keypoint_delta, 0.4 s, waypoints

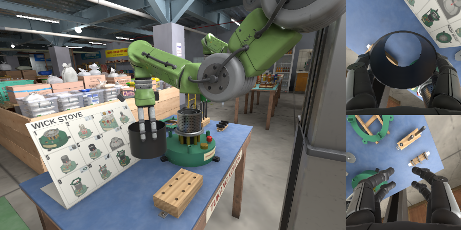R 218 127 1081, 0 100 0, 91 0 41, 37, tips 18 -27 147, 18 26 147, -18 27 146, -18 -27 147. L -101 219 583, 0 100 1, -20 -1 98, 126, tips 19 71 147, 18 -72 147, -18 -71 147, -18 70 147. Base. Camera 1186, -1 28 96, 100 4 0

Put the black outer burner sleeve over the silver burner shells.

R500500500504500502495500499t500500500i500500500m500500500r500500500 L539404588505502484499500513t500480504i500531506m500531506r500471506 B500500500
